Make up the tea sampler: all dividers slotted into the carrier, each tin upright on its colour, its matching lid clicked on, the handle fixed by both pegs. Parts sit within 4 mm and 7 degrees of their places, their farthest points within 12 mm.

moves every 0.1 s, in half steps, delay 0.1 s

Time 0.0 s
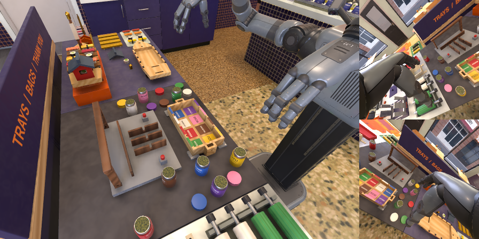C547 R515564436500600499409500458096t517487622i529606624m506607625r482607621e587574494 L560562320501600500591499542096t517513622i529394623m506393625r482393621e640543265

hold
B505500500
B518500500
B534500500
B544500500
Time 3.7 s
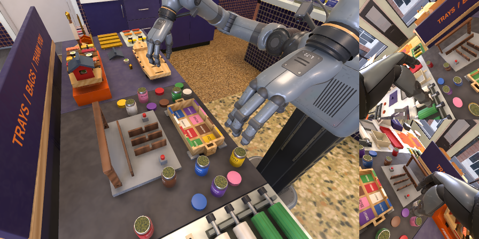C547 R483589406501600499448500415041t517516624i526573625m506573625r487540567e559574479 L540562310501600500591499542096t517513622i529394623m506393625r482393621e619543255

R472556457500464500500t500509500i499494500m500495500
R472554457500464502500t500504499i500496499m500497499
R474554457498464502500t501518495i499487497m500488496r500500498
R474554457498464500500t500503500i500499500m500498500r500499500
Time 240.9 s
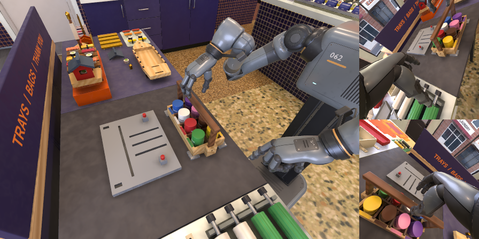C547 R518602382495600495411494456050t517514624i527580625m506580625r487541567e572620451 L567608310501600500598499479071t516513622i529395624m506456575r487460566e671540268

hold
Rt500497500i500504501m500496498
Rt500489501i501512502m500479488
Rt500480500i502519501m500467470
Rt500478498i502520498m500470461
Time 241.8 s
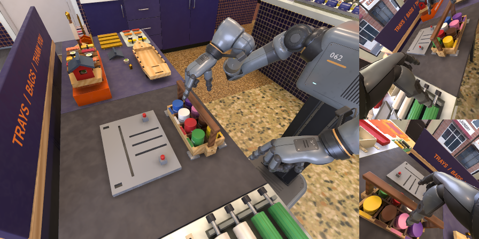C547 R518602382495600495411494456069t516488622i529604624m506543576r487541567e572620451 L567608310501600500598499479071t516513622i529395624m506456575r487460566e671540268

hold
Le501516494
Le502532489
Le502536489
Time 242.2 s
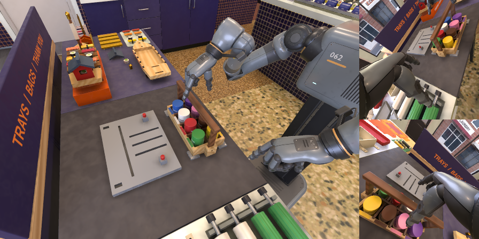C547 R518602382495600495411494456070t516487622i529604624m506544575r487541567e572620451 L567608310501600500598499479071t516513622i529395624m506456575r487460566e671543267

Le502538489
Le500532492
hold
hold
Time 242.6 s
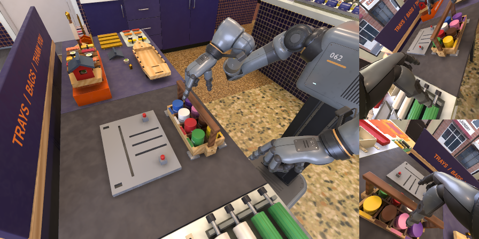C547 R518602382495600495411494456070t516487622i529604624m506544575r487541567e572620450 L567608310501600500598499479071t516513622i529395624m506456575r487460566e672549265

R494476501t501501501i500498501e482480504 L477506509497506505500t501499500i500505501
R484454503500498502500t500507502i499493501e466458514 L454512516494512510500t501494502i499512502
R474460504501488506500t500511502i499488501e476462520 L432518525491518514500t500489502i498516501
R468482505500478510500t500513501i499488500 L417522531487522517500t500485501i499513500
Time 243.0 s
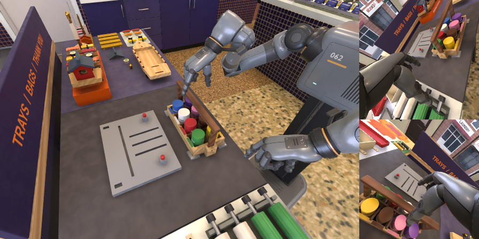C547 R515595382493600496412492452061t517492623i528596626m506544575r487541567e567613453 L558610313494600496596504471060t517508623i528406625m506456575r487460566e664552266

R465500508502472516500t500510500i499490499 L411524532486524520500t500487500i499510499
R463512508502470518500i499490500 L411524532486526520500t500491500i499511500
R461518509502468518500i499489500 L411522532488526519500t500490500i499513500
R457524508502466518500t500503498i499488500 L411524532488524521500t500487500i499512500
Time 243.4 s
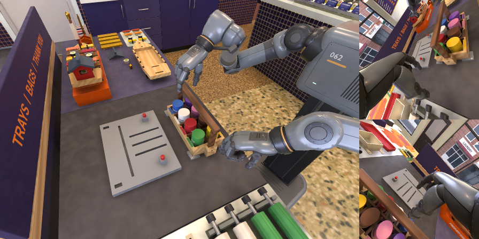C547 R506597384482598495427483434043t517503624i527583625m506544575r487541567e570614457 L538615320480597489587513452038t517493624i527421625m506456575r487460566e647558271

R453530508502466518500t500508500i499489500 L408524531486524521500t500490500i499511500
R453530510502468518500t500511500i499489500 L408524531486524521500t500492500i500505500
R453530510502468518500t500511500i499495500 L410524530488524521500t500493500i500504500e439518546
R453530510502468520500t500509500i500496500 L414524529486526520500t500492500e438516553
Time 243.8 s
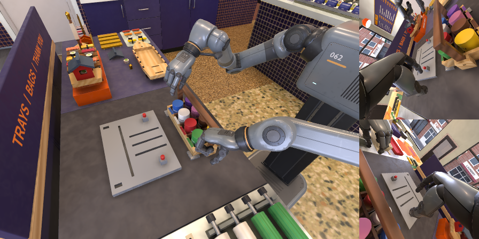C547 R495603385471595491449476418027t517513624i526570625m506544575r487541567e573615460 L518621327463592485574519436022t517482624i526430625m506456575r487460566e632564280

R453530508502466520500t500509500 L420522528486526521500t500499499i500506499m500500499r500500499e443510558
R453530508502466518500t500505500e498498502 L428524526488524521500t500499500i500501500r500500501e447506559
R455526510502468518500t500506499i499491498m500500499r500500499 L437522520488524519500t500499500i500501500e453502557
R457526510502470518500t500501500i500499500m500501500r500499500 L444520515488522519500t499500500i500498500r500500501e461518554
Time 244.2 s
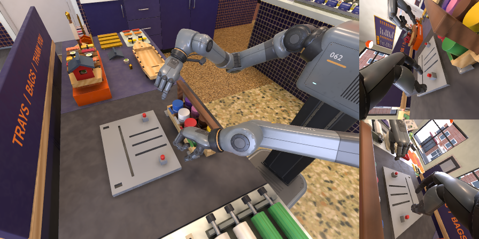C547 R483610387460590483477472407016t517522623i525565624m506544575r487541566e573614460 L500627333446583485555522420017t517478624i525433625m506456574r487460567e621565293

R457526510504470518500t500503499i500498499m500501500 L444520515489516517500t500499500i500500501m500500501e469550554
R455528508504470518500t500502500i500505500m500500501 L442528515494510510500t500498500i500499500e465572573
R455530508502468518500i500503500 L454534512497506503500
R457534510502466518500r500501500 L472536510
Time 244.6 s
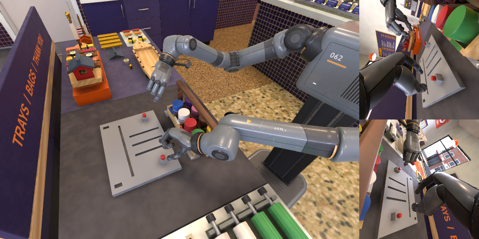C547 R474616389454585475500472404016t517524623i525567624m506544575r487540567e569612458 L490632336441579487549522415016t517476624i525432625m506456575r487460567e614577308

R459532509502466520500 L483526506
R465532508502468520500 L492516502
R468540505503474516500
R470552505502480510500 L500500498
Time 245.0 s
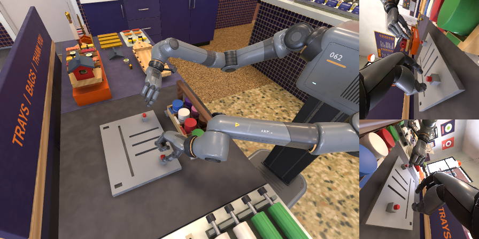C547 R465625390450579465528476407015t517524623i525568625m506544575r487541567e563608452 L487636337440579486548522415015t517476624i525432625m506456575r487460567e612581316

R476554503501488506500
R486548503
R495534503
R498518500
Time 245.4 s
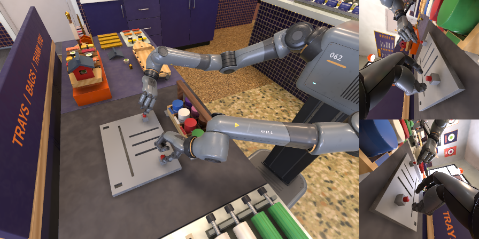C547 R462635391450579463531477408015t517524623i525568625m506544575r487541567e561608448 L487636336440579486548522415015t517476624i525432625m506456575r487460567e612581316

R500506500
R500502500 L500500500
hold
hold
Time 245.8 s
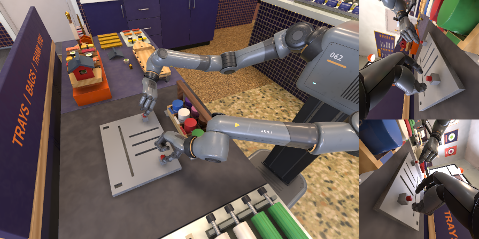C547 R462635391450579464531477408015t517524623i525568625m506544575r487541567e561608448 L487636336440579486548522415015t517476624i525432625m506456575r487460567e612581316

hold
R502510498 L498510500500500502500
R502522498502502500500 L498522502
R502526498 L499526504
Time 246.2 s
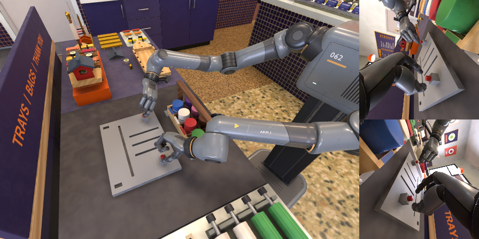C547 R462639390450579465530478407015t517524623i525568625m506544575r487541567e562609447 L487639337440579486548522415015t517476624i525432625m506456575r487460567e611582319

R500522500 L498522500
R500512500 L500514502
L502504502
hold
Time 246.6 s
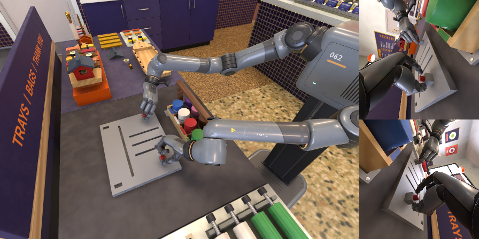C547 R462641390450579465530478407015t517524623i525568625m506544575r487541567e562609447 L487641337440579486548522415015t517476624i525432625m506456575r487460567e611583323

hold
Rt500502500i500498500 Lt500497500i500502500
Rt500504500i500496500 Lt500495500i500504500
Rt500504500 Lt500495500
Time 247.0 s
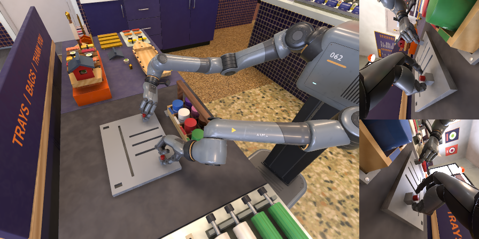C547 R462641390450579465530478407013t517526623i525567625m506544575r487541567e562609447 L487641337440579486548522415012t517474624i525434625m506456575r487460567e611583323

Rt500504500i500496500 Lt500495500i500504500
Rt500503500i500496500 Lt500501500i500504500
Rt500503500i500496500 Li500504500
Rt500503500i500496500 Li500504500
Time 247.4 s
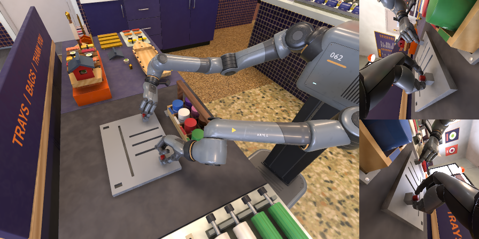C547 R462641390450579465530478407006t517530623i525561625m506544575r487541567e562609447 L487641337440579486548522415009t517473624i525439625m506456575r487460567e611583323

Rt500503500i500496500 Li500504500
Rt500504500i500496500 Li499504500
Rt500501500i500499500m500500499 Li499505500
Rt501504499i500496498m500500498r500500499 Lt500497499i500501499
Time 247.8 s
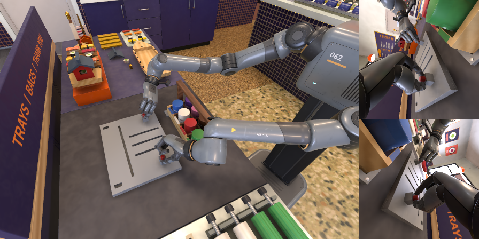C547 R462641390450579465530478407004t517531624i525560625m506544575r487541567e562609447 L487641337440579486548522415008t517474624i524442625m506456575r487460567e611583323

Rt501506498i500494497m500500497r500500497 Lt501493499i500505498m500500498r500499498
Rt501507498i500493498m500500497 Lt501492498i500505497m500500497r500500497
Rm500500497r500500497
Rm500500497r500500497 Li500505498m500500497r500500497
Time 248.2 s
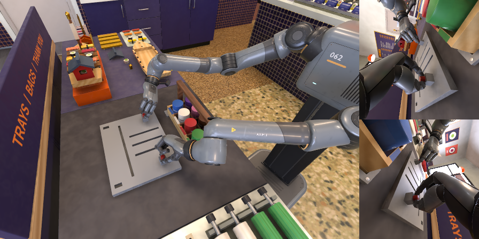C547 R462641390450579465530478407003t517532623i525559625m506544572r487541564e562609447 L487641337440579486548522415004t517470623i524443624m506456573r487460565e611583323

Rm500500497r500500497 Lm500500497r500500497
Rm500500497r500500497 Lm500500497r500500497
Lm500500497r500500497
Rm500500497r500501498
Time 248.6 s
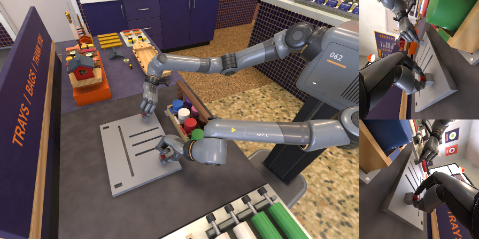C547 R462641390450579465530478407003t517532623i525559625m506544568r487541560e562609447 L487641337440579486548522415004t517470623i524443624m506456569r487460561e611583323

L500498500m500500497r500499498
R500490500 L500490498
R500480500 L500480500
R502476500m500501499r500501499 L502476500m500499498r500499499
R502476500 L502476500
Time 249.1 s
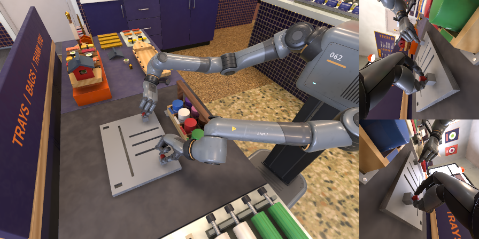C547 R462637390450579465530478407003t517532623i525559625m506544566r487542559e562609447 L487638337440579486548522415004t517470623i524443624m506456566r487459559e612582318

R502476502 L502474500
R504474507 L506472499e508478463
R515480523500502498500 L526476496502498500500e515460431
R527486537497504495500 L546484494506496499500e526446414
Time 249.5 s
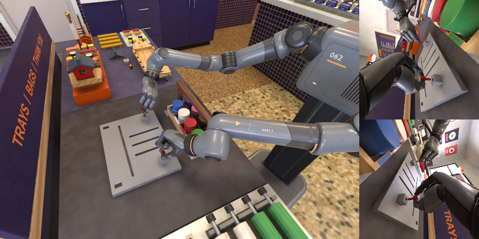C547 R463633392450579465530478407003t516532623i525559625m506545565r487543558e563609450 L488633337440579486549522415004t517470623i524443624m506455565r487458558e613577309

R526490533495510487500 L548496494515490495500
R515494523493518477500 L532500497524482489500e513462468
R508500517490520474500 L518502500528480488500e511492477
R505502513490520474500 L516504498528480488500e518524471
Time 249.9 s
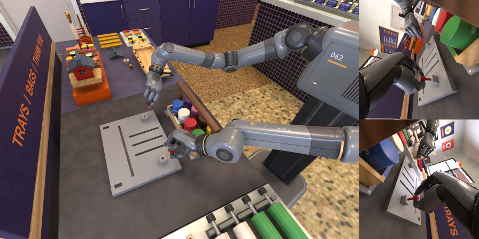C547 R468631398457583466517471406003t516532623i525559625m506545565r487543558e566610455 L496632335445583490558529424004t517470623i524443624m506455565r487458558e617569299

R509502512490520474500 L520502498528480488500
R512500516490520472500 L523500495528478490500
R515500519490522472500 L523500493528476490500
R513502522492522471500 L523502493528476488500
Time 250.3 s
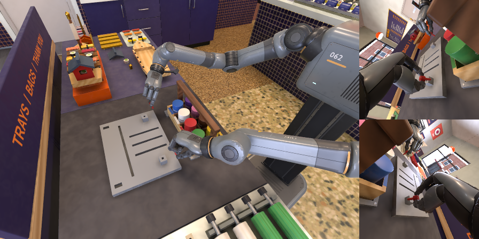C547 R471632402471589465492461408003t516532623i525559625m506545565r487543558e569611457 L502633335455589501574538444004t517470623i524443624m506455565r487458558e623581293

R511506522492522471500 L523504493528478488500
R511504524490522472500 L525504492528478490500
R515504523490522472500 L527504492528478490500
R517504523492522471500 L529506493528478488500
